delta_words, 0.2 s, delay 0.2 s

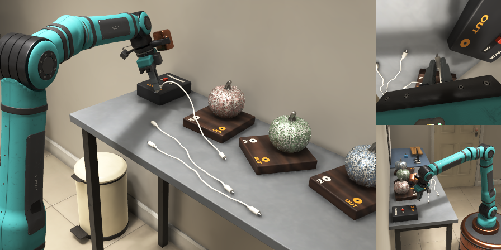R -85 678 1521, 32 95 -5, 14 0 99, 12. Camera 1624, 2 48 88, 100 -3 0

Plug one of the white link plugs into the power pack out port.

R left 7 up 14 away 42 tipaway 1 ccw 21 tipright 26 close 11
